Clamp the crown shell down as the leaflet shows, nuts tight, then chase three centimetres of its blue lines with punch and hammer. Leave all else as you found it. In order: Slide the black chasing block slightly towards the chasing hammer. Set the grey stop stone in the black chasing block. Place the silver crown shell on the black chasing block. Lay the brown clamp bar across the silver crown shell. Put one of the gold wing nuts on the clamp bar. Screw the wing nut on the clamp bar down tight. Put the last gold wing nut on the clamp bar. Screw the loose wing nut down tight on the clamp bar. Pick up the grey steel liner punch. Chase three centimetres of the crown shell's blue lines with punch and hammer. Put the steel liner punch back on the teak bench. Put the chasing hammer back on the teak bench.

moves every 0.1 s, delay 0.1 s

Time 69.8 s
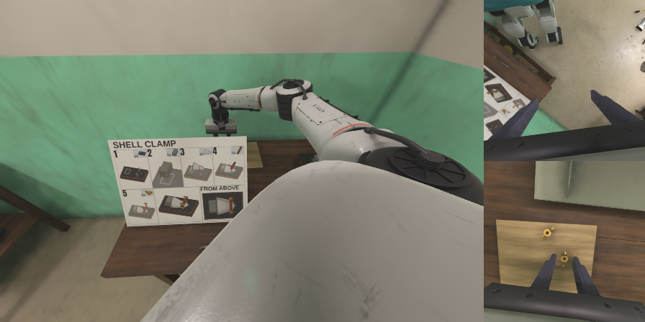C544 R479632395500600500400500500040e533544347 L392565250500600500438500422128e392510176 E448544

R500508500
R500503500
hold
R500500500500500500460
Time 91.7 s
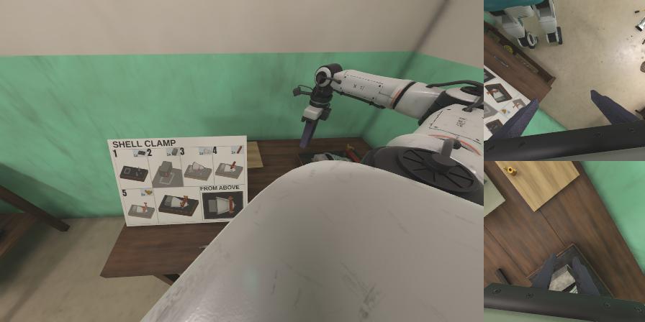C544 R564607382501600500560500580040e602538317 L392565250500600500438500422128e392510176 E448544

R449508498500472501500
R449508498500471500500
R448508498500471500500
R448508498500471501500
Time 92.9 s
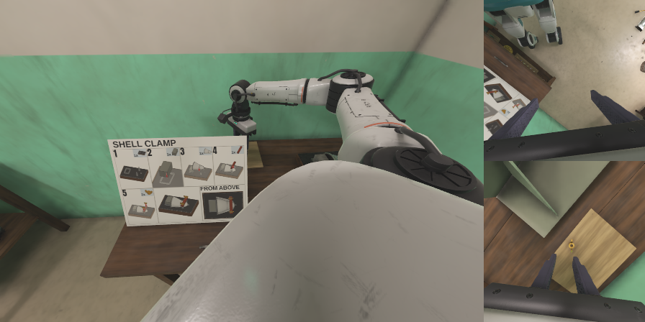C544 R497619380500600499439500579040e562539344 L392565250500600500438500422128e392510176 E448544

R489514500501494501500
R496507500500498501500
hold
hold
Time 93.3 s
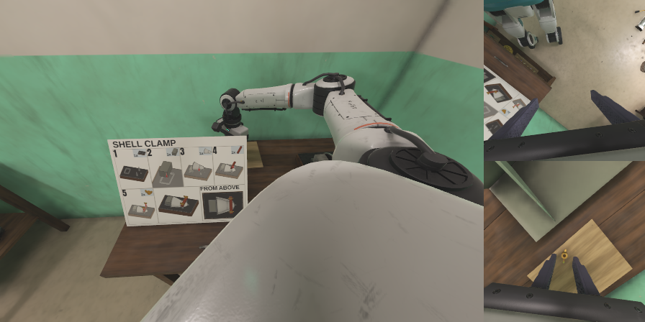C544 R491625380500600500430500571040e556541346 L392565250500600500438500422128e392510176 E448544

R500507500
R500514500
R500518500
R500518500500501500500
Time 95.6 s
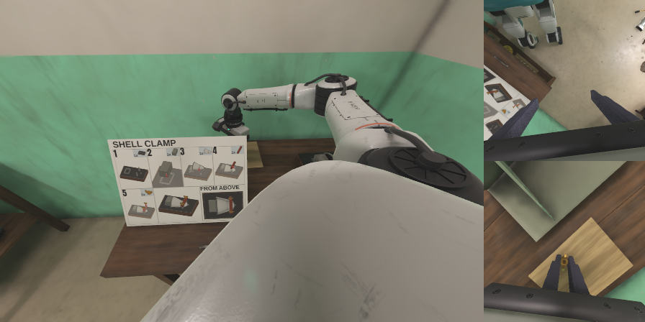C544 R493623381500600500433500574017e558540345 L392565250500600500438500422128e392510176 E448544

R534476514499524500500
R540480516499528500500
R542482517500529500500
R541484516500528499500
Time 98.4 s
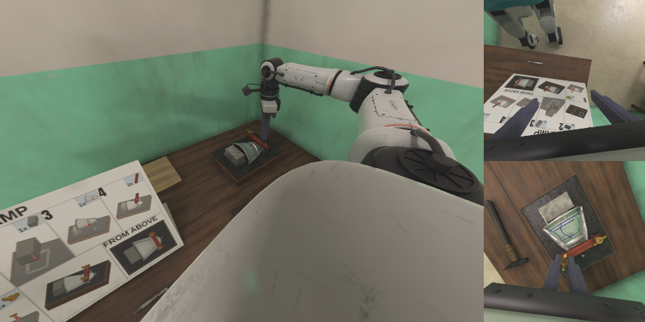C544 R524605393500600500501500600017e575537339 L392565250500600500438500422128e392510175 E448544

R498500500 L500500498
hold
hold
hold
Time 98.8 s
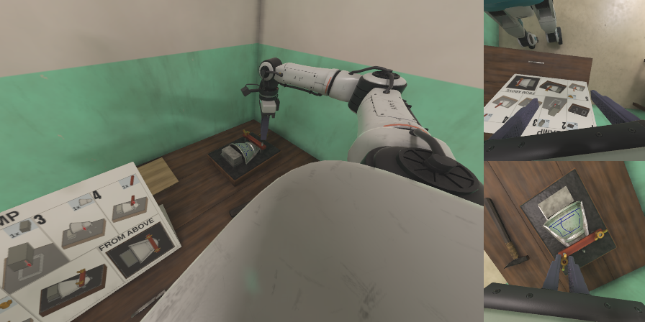C544 R524605393500600500501500600017e576537339 L392565250500600500438500422128e392510176 E448544

R501500500
R506499500500501500500
R510498501500502500500
R508503501
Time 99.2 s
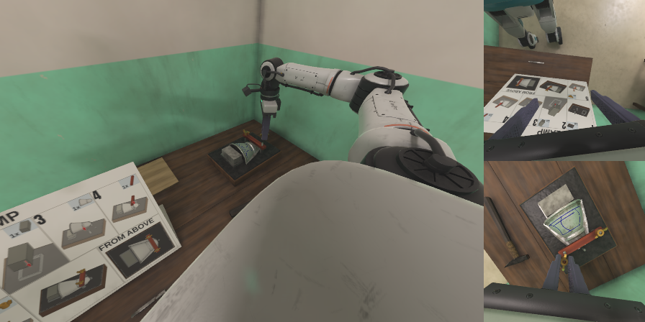C544 R526605393500600500502500600017e577537338 L392565250500600500438500422128e392510176 E448544

R504508500500501500500
R502507500
hold
hold
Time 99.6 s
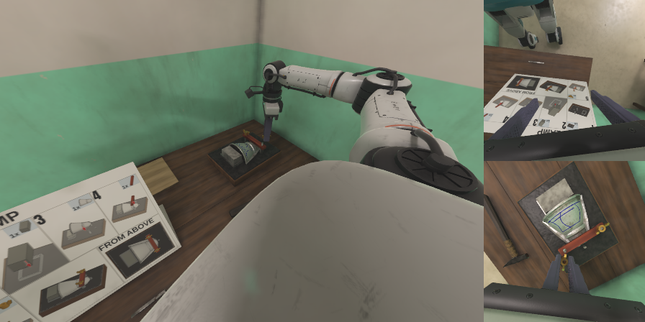C544 R527607393500600500503500600017e578537338 L392565250500600500438500422128e392510176 E448544

hold
R499500500
R498501500
R497502500
R496503500
R496504500
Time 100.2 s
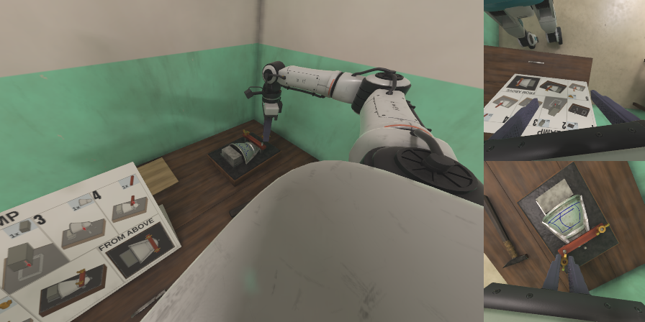C544 R527608393500600500503500600017e578537338 L392565250500600500438500422128e392510176 E448544

R496504500
R496503500
R496503500
R497503500
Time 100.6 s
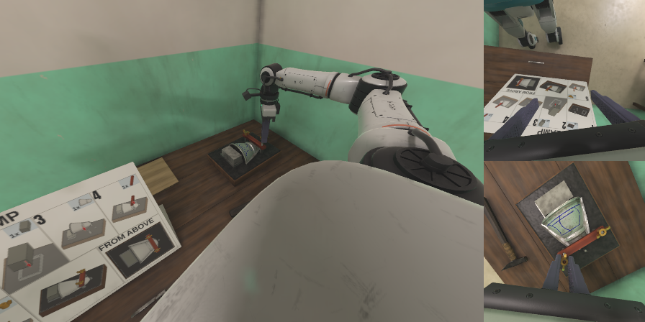C544 R525609393500600500503500600017e576538339 L392565250500600500438500422128e392510176 E448544

R498503500
R499502500
R500503500
R500504500
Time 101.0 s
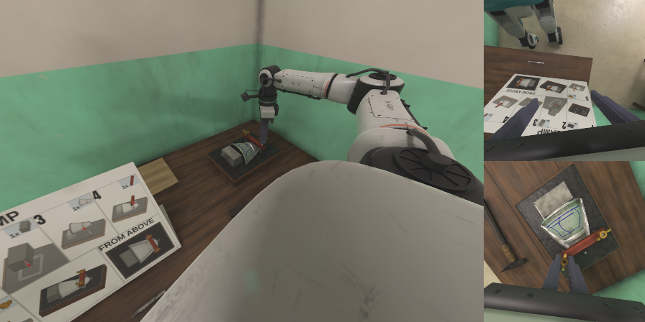C544 R524611393500600500503500600017e576538339 L392565250500600500438500422128e392510176 E448544

R500504500
R500504500
R500505500
R501505500
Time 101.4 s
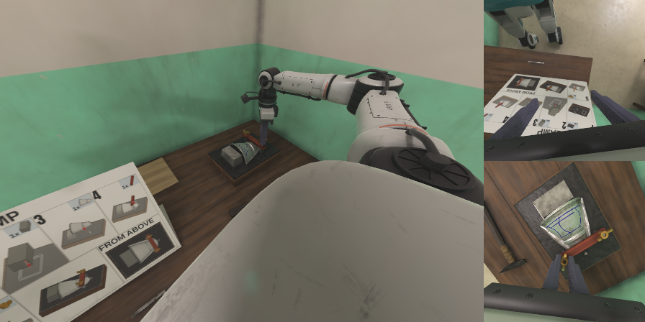C544 R524612393500600500503500600017e576538339 L392565250500600500438500422128e392510176 E448544

R501504500
hold
R501501500
hold
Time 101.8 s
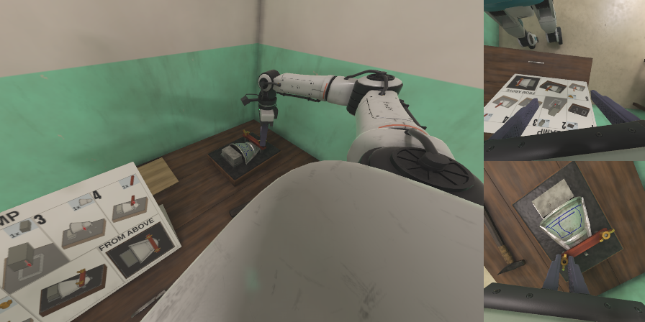C544 R524614393500600500503500600017e576538339 L392565250500600500438500422128e392510176 E448544

hold
R501501500500523500500
R501501500500547500500
R501501500500555500500
R501501500500555500500
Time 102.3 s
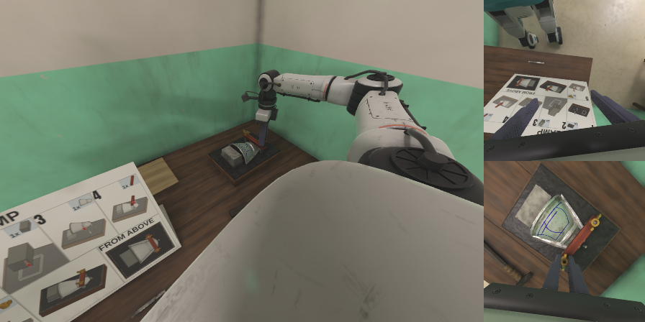C544 R524614393500600500546500589017e576538339 L392565250500600500438500422128e392510176 E448544

R501501500500555500500
R501501500500551500526
R501501500500531500500
R501501500500511500500
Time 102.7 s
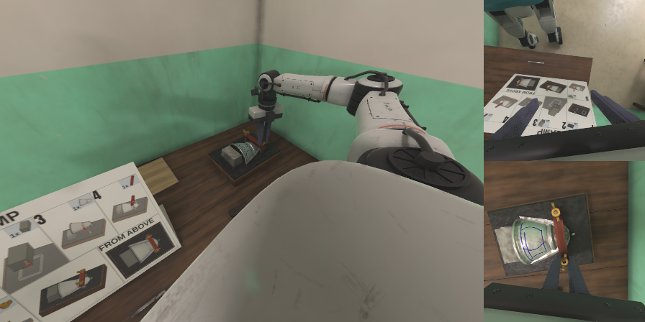C544 R524614393500600500595500532017e576539339 L392565250500600500438500422128e392510176 E448544

hold
hold
hold
R499499498500499500500
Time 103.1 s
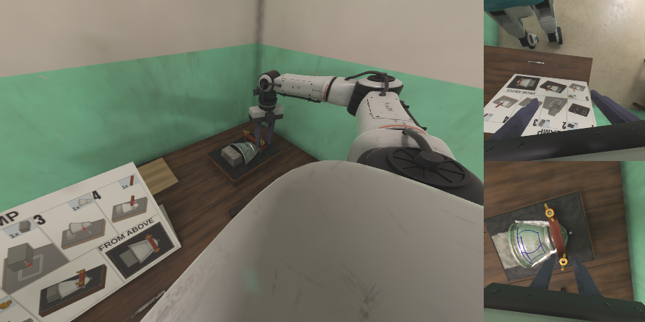C544 R524614393500600500596500527043e576539339 L392565250500600500438500422128e392510176 E448544

R498497493500495500500
R497494487500491500500
R496495482500489500500
R495499480500489500500
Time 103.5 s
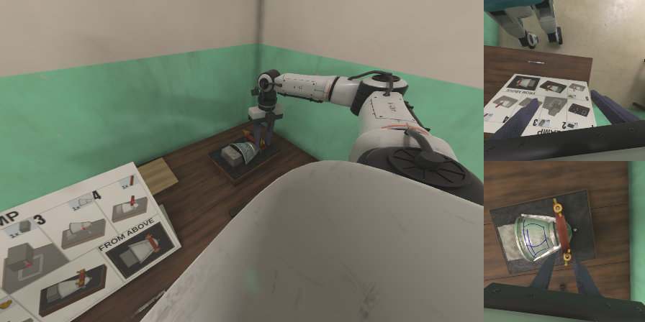C544 R523613389500600500593500536043e577538338 L392565250500600500438500422128e392510176 E448544

R493501484500489500500
R492500491500489500500
R487500497499489500500
R482500501499489500500
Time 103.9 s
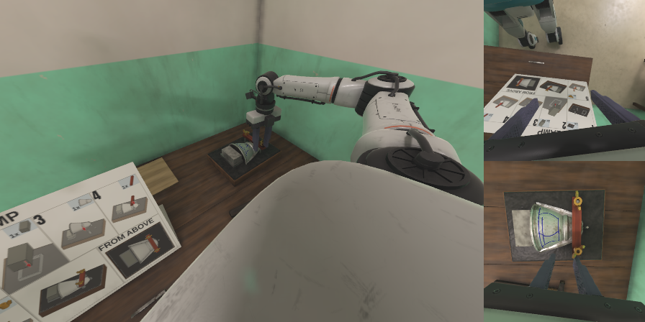C544 R520613383500600501586499551043e580538337 L392565250500600500438500422128e391510176 E448544

R481500508500489501500
R484500516500489501500e482498510
R490500520500489500500
R498500519500490500500
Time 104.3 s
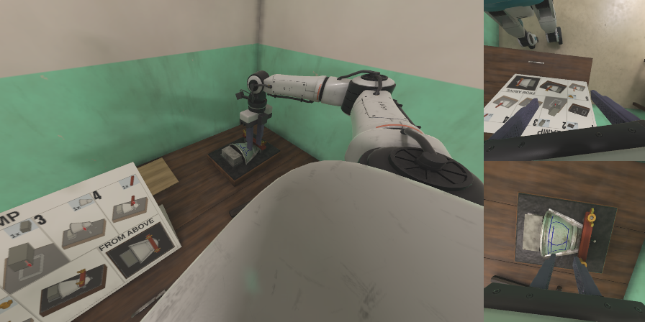C544 R513613388500600500576500565043e573539340 L392565250500600500437500422128e391510176 E448544

R505500513500490500500
R509500509501489501500
R515500506501489500500
R522500502501489500500
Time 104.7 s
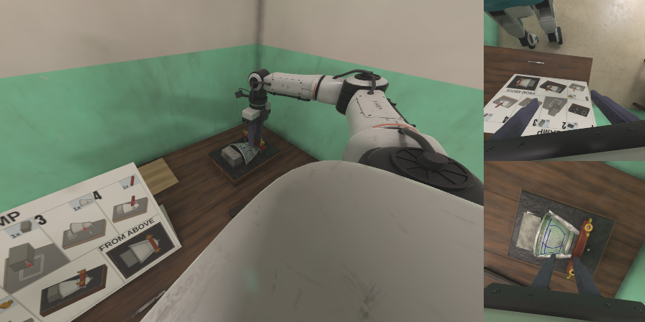C544 R516613393499600500564501577042e570539342 L392565250500600500438500422128e392510176 E448544

R525500495500489500500
R524501487500490499500
R519501481500490499500
R512500480500489500500
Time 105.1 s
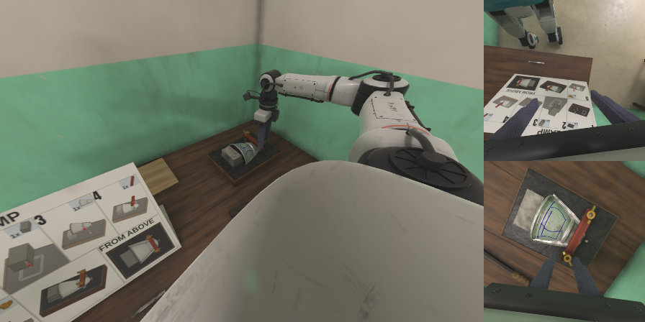C544 R525613389500600501551500586043e578538338 L392565250500600500438500422128e392510176 E448544

R505500483499489500500
R499500487499490500500
R491500489499490500500
R485500491500489500500
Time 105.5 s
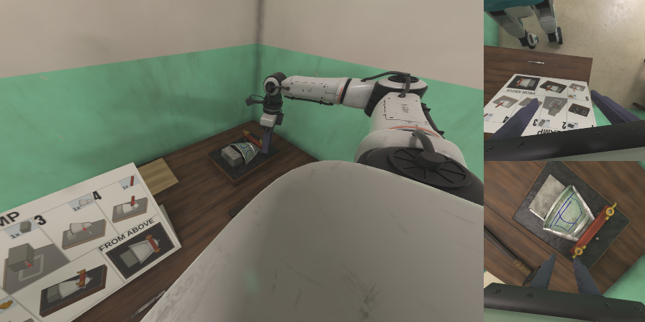C544 R527613383500600500536500593043e584538334 L392565250500600500438500422128e391510176 E448544

R480500496500489500500
R478500503499489500500
R481500510499489501500
R487500514500489501500
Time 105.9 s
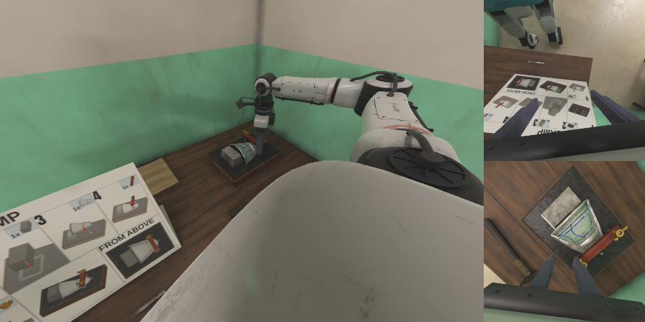C544 R518614382500600500520500598043e579538337 L392565250500600500438500422128e391510176 E448544

R495500514501489501500
R502500512501490500500
R509500514500490500500
R515500515500489500500
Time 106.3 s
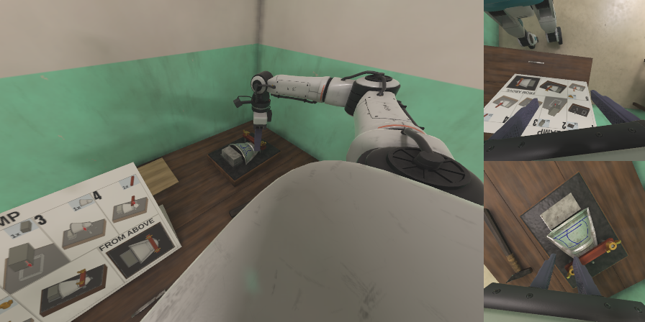C544 R517614388500600500504500600042e575539339 L392565250500600500438500422128e392510176 E448544

R522500510501489500500
R526500505501490500500
R520501502
R508501501500499499500
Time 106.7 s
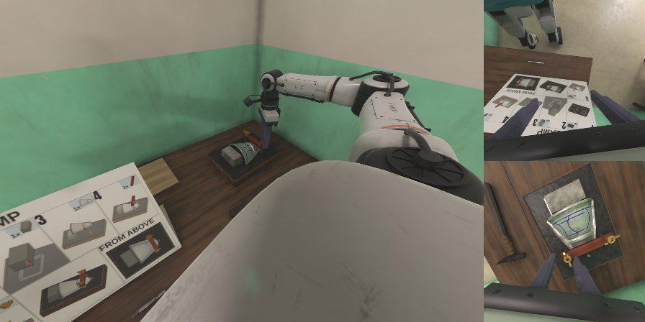C544 R526614392499600500488500599043e578539338 L392565250500600500438500422128e392510176 E448544

R500500500
hold
hold
hold
R508500495500495500500
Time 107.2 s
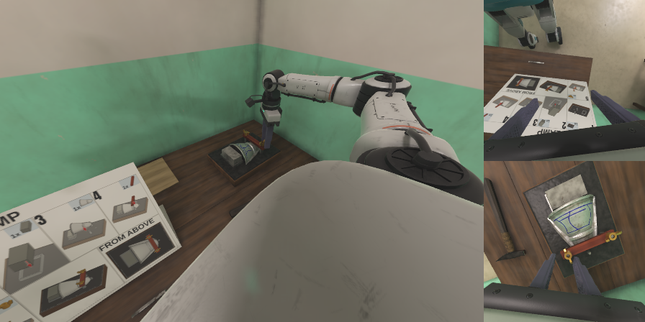C544 R527614392500600500488500599043e579539337 L392565250500600500438500422128e392510176 E448544

R516500490500491500500
R515500489500490500500
R508500490500489500500
R501500487499489500500
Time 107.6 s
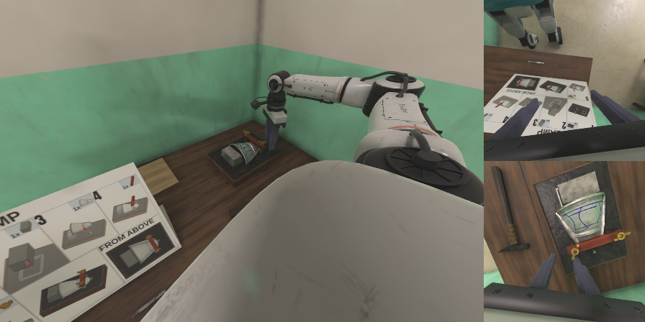C544 R531614388499600500477499597043e584538334 L392565250500600500438500422128e391510176 E448544

R494500483499489500500
R487500484499489500500
R482500489500489500500
R479500497500489500500
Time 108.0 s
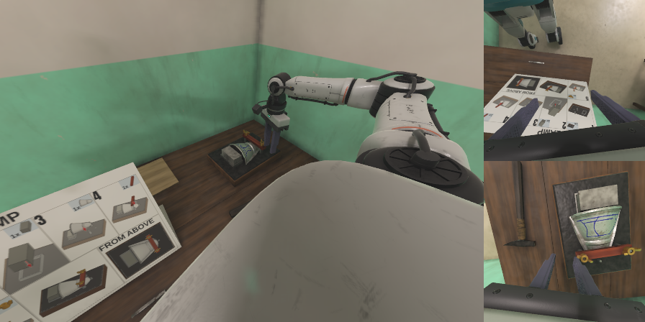C544 R530614382500600500461500592043e585537333 L392565250500600500438500422128e391510176 E448544

R481500504500489500500
R487500508500489500500
R493500510500490500500
R498500516500490501500
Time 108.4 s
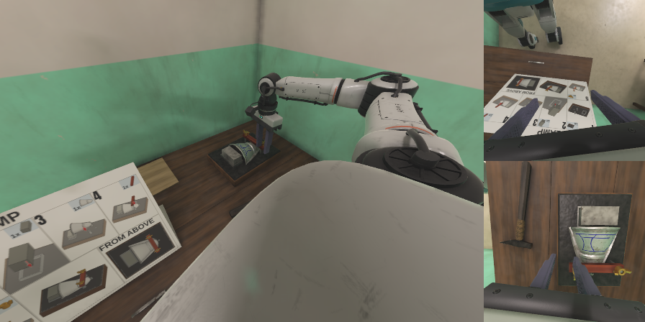C544 R522614383500600500446500584042e581538336 L392565250500600500438500422128e392510176 E448544

R504500521500489501500
R511500522500489500500
R518500520501489500500
R523501514501490500500
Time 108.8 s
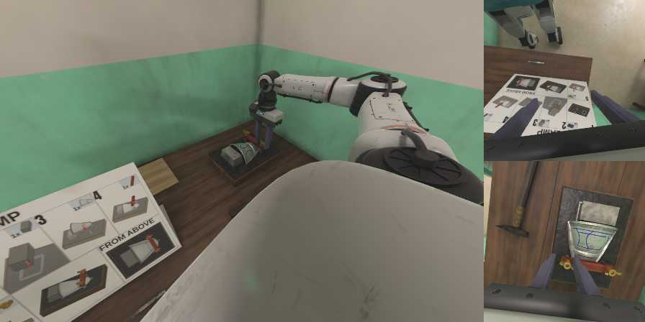C544 R524614391499600499433500574043e577539338 L392565250500600500438500422128e392510176 E448544

R523501506500490499500
R518500500500489499500
R513500496501489500500
R510500490500490500500
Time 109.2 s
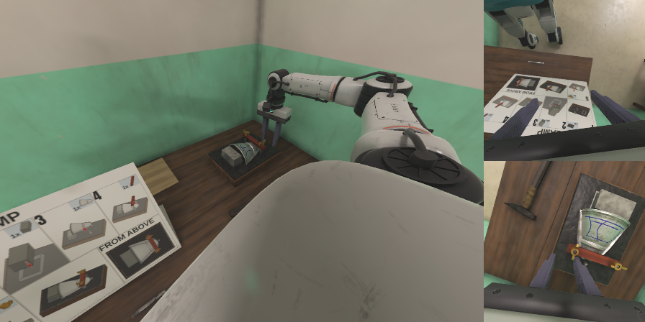C544 R532614394500600499421500562043e580539337 L392565250500600500438500422128e392510176 E448544

R507501483500490499500
R499501480500489499500
R492500480499489500500
R486500484499489500500
